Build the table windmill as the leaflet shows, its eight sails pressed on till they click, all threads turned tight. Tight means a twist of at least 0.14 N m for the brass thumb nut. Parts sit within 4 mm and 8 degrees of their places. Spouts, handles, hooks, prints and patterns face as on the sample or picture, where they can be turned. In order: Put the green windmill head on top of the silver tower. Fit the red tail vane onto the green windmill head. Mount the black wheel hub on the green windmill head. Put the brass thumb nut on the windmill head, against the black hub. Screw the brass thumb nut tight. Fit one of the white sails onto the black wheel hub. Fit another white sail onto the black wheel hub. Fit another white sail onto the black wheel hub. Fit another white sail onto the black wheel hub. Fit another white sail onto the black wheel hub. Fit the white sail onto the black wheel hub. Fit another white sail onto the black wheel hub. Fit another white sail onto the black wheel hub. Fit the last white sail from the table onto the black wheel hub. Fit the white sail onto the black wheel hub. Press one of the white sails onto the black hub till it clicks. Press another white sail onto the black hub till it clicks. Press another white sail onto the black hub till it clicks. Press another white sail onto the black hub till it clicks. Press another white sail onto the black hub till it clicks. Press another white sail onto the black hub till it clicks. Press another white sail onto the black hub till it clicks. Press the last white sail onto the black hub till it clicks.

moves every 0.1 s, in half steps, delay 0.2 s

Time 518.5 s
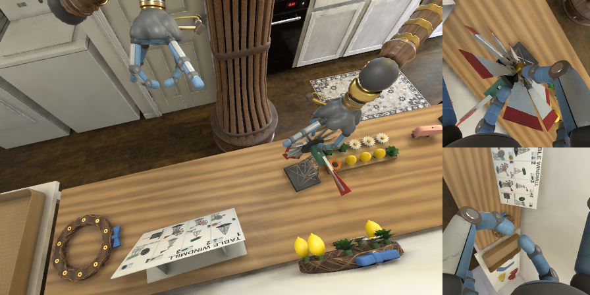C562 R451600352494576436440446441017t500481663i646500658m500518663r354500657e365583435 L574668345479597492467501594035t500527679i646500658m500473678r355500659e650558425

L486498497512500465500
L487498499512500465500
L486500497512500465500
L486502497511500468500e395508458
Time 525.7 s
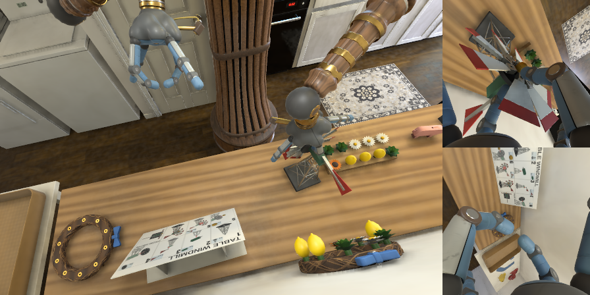C562 R451600352494576436440446441017t500481663i646500658m500518663r354500657e366582435 L568668343536593512465502594026t500522679i646500657m500476680r354500658e606556405

Lt500474483i495500505m500536474r506500505
L503498503498500505500t500462470i492500506m500550454r508500506
L507496506494500513500t500460466i492500506m500552448r508500506
L512494508492500523500i492500506r508500506
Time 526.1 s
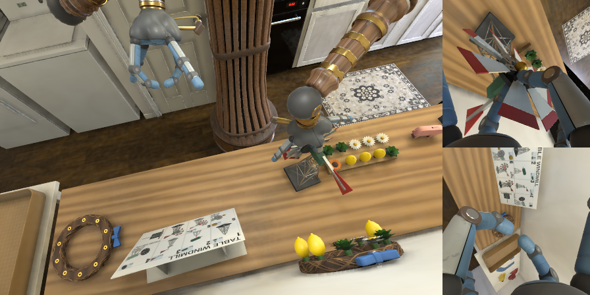C562 R451600352494576436440446441017t500481663i646500658m500518663r354500657e366582435 L568669343535593511465501594012t500516678i643500660m500484677r358500661e607556405

L516492508490500528500i492500505m500552448r508500505
L519494510489500532500t500462468i492500505r508500505
L517494510488500535500i492500505r508500505e589504538
L516496508488500535500i492500505m499552447r508500505e586512541
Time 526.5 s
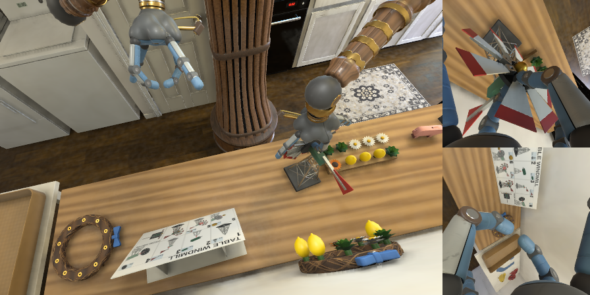C562 R451600352494576436440446441017t500481663i646500658m500518663r354500657e366582435 L570668343519598505465502594011t500514677i632500668m501484677r368500668e619555409

L516496508488500535500i492500505r508500505e585520545
L516500508488500535500i491500504r509500504
L516498508488500533500i492500504r508500504
L517500510488500533500
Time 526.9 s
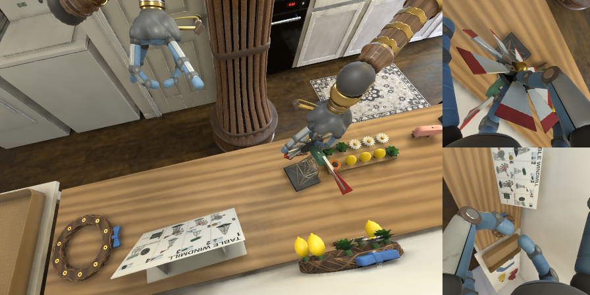C562 R451600352494576436440446441017t500481663i646500658m500518663r354500657e365583435 L572668344493600496465501594011t500514677i623500673m500484677r377500674e639556418

L516500508488500533500
L514502507492500527500e549546541
L509500507494500517500
L504498505497502508500
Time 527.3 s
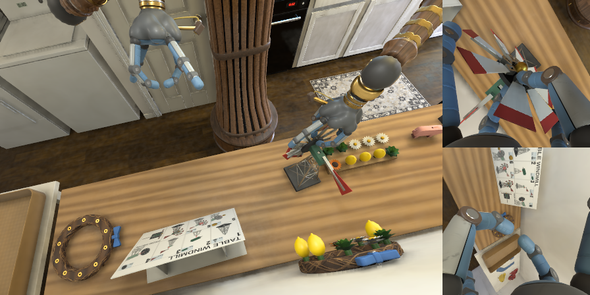C562 R451600352494576436440446441017t500481663i646500658m500518663r354500657e365583435 L575668345470594487465502594011t500514677i617500677m500484677r384500677e656564430

hold
hold
hold
hold
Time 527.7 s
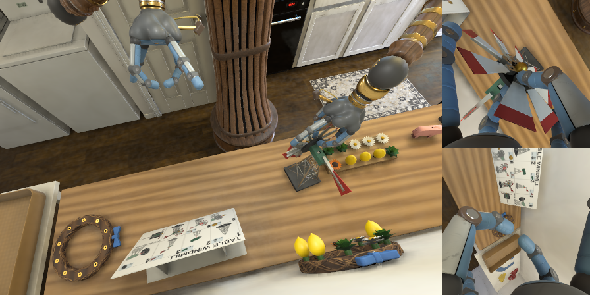C562 R451600352494576436440446441017t500481663i646500658m500518663r354500657e365583435 L575668345465592485465502594011t500514677i616500677m500484677r384500677e660568434

L502498504t500474481m500539469
Lt500493496m500511494
Lt500501500m500499500
Lt500501500m500499500
Lt500501499m500499499
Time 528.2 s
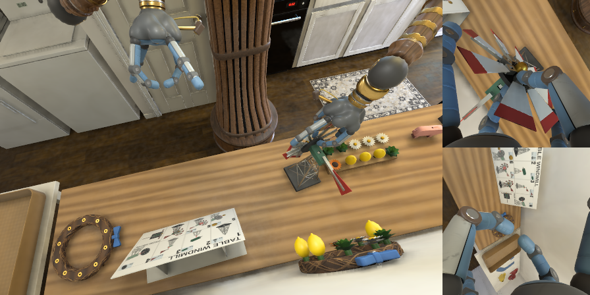C562 R451600352494576436440446441017t500481663i646500658m500518663r354500657e365583435 L575668345465592485465502594012t500515677i616500677m500484677r384500677e660568434

Lt500501499m500499499
Lt500506500i508500496m500494500r492500496
Lt500509501i519500490m500492501r481500490
Li520500488r480500488
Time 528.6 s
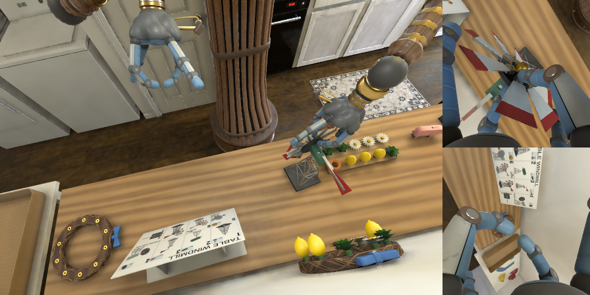C562 R451600352494576436440446441017t500481663i646500658m500518663r354500657e365583435 L575668345465592486465501594018t500518677i616500677m500481677r384500677e660568434

Lt500504501i516500489r484500489
hold
Li507500494r493500494
hold
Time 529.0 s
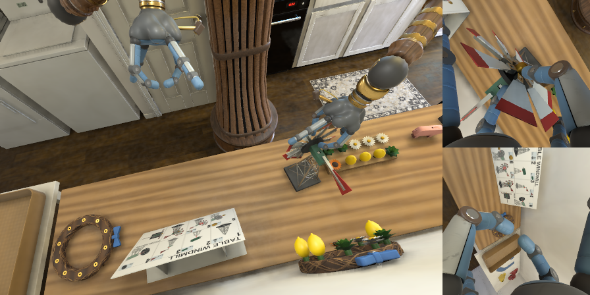C562 R451600352494576436440446441017t500481663i646500658m500518663r354500657e365583435 L575668345465592486465501594034t500527678i635500667m500474678r365500667e660568434

L496498502502500495500
L494496500505498485500i506500495r494500495
L488496498509498475500
L486496497511500469500
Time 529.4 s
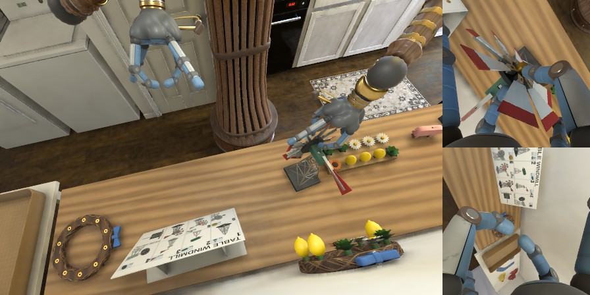C562 R451600352494576436440446441017t500481663i646500658m500518663r354500657e365583435 L575668345467594487465501594035t500527679i636500666m500473678r364500666e659567433

L485494495512500467500r494500495e417462439
L486494497512500465500i505500496e411464441
L486496497512500465500e406474443
L486498497512500467500i505500496r495500496e403486447
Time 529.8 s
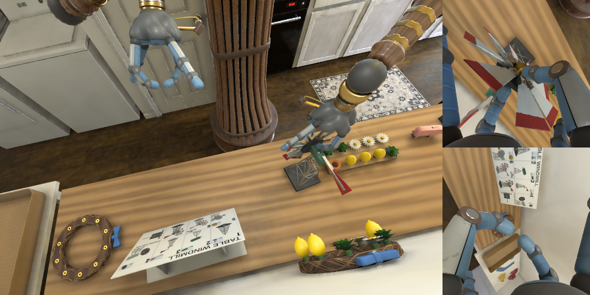C562 R451600352494576436440446441017t500481663i646500658m500518663r354500657e365583435 L573668344489599495465501594035t500527679i638500665m500473678r362500664e646559423

L486500497512500467500i505500496r495500496
L486500497512498465500i504500496r495500496
L486502497512498465500r497500497
L487502499511500469500i504500496
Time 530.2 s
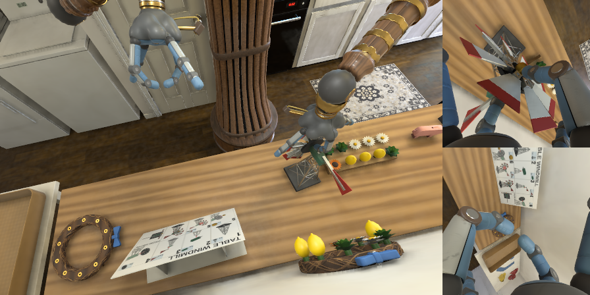C562 R451600352494576436440446441017t500481663i646500658m500518663r354500657e366582435 L570668343514599504465501594035t500527679i643500661m500473678r357500660e627554412

L489504500507500475500
L496502502504500483500r499500499
hold
L503498503
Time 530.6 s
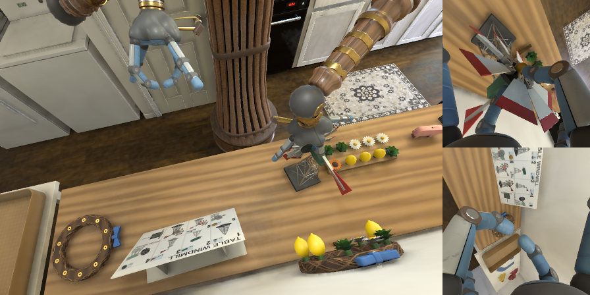C562 R451600352494577436440446441017t500481663i646500658m500518663r354500657e366582435 L568668343534593512465501594035t500527679i643500661m500473678r355500658e609556405

L503498503500500500500
Li505500496
Lt500496500i503500497m500503500
Lt500491500m500508500
